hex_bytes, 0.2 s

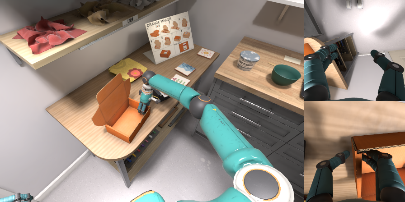R -31 759 586, -11 99 -8, -48 -13 -87, 21, tips 0 -20 145, 12 18 146, -12 18 146. L -432 638 71, 28 94 19, -81 34 -48, 82, tips 0 50 146, 12 -49 147, -12 -50 147. Base. Camera 1582, 1 76 65, 100 -2 0

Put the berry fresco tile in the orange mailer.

800800800800800800CC38008008008008008008008008008008008008008008005A9800800800800800800800800800800800800
